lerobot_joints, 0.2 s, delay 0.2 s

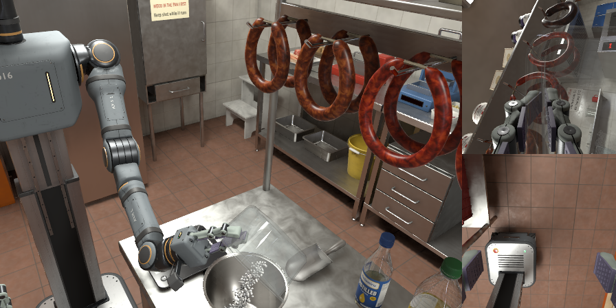R joints 57 0 60 0 -116 0, 642 -217 240, 0 0 -100, 0 -100 0, 106. L joints 40 -8 36 -146 -63 -149, 743 253 310, 66 51 56, 34 46 -82, 12. Torso joints 871. Camera 1192 -67 823, -71 48 -51, 55 83 2
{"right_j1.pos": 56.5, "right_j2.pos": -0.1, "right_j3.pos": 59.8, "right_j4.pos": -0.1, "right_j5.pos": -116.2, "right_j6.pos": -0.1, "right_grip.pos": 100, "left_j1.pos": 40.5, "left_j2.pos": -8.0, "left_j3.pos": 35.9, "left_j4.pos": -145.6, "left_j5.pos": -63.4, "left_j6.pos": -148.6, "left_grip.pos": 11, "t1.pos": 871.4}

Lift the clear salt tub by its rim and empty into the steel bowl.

{"right_j1.pos": 56.5, "right_j2.pos": 0.0, "right_j3.pos": 59.9, "right_j4.pos": -0.1, "right_j5.pos": -116.2, "right_j6.pos": -0.1, "right_grip.pos": 100, "left_j1.pos": 38.7, "left_j2.pos": -7.4, "left_j3.pos": 34.4, "left_j4.pos": -156.6, "left_j5.pos": -65.0, "left_j6.pos": -145.2, "left_grip.pos": 0, "t1.pos": 871.5}
